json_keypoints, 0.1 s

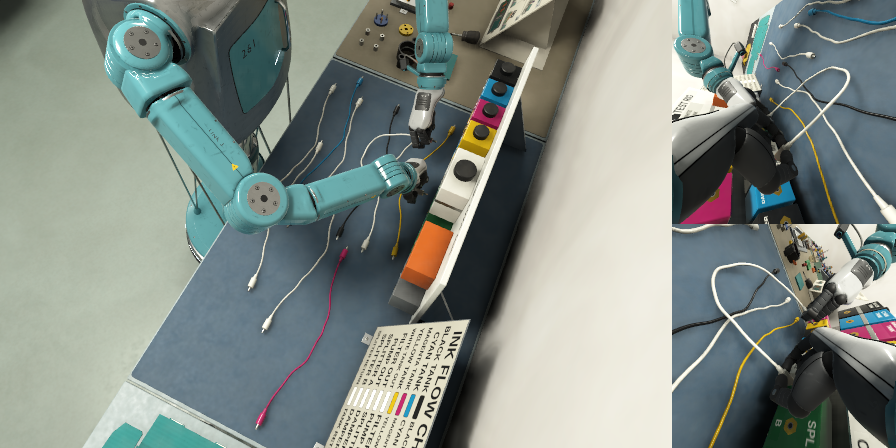R 545 -35 48, 41 -1 -91, 2 100 0, 1, tips 18 35 106, 19 57 107, 7 45 63. L 515 98 70, 42 -1 -91, 2 100 0, 1, tips 18 -35 106, 19 -57 108, 7 -45 62. Base. Camera 550 -673 1088, -13 42 -90, 91 41 6
{"right": {"points": [495.1, -34.7, 157.1, 544.5, -45.7, 47.9, 544.8, -25.2, 47.9], "thumb": [17.8, 35.4, 105.8], "index": [18.7, 57.0, 107.1], "middle": [6.5, 44.7, 62.8]}, "left": {"points": [464.6, 98.5, 178.7, 514.9, 107.9, 69.7, 514.5, 87.1, 69.7], "thumb": [17.8, -35.3, 105.6], "index": [19.2, -57.2, 107.9], "middle": [6.5, -44.9, 62.3]}, "base": [0.0, 0.0, 0.000]}

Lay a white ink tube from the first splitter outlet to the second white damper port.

{"right": {"points": [506.4, -34.3, 156.0, 556.2, -45.1, 46.9, 556.5, -25.1, 46.9], "thumb": [19.8, 50.4, 97.8], "index": [22.7, 41.0, 95.2], "middle": [6.5, 44.0, 63.4]}, "left": {"points": [468.4, 97.6, 171.6, 519.1, 106.6, 62.7, 518.7, 86.6, 62.7], "thumb": [18.8, -42.6, 102.3], "index": [20.4, -49.1, 103.3], "middle": [6.5, -44.7, 62.5]}}
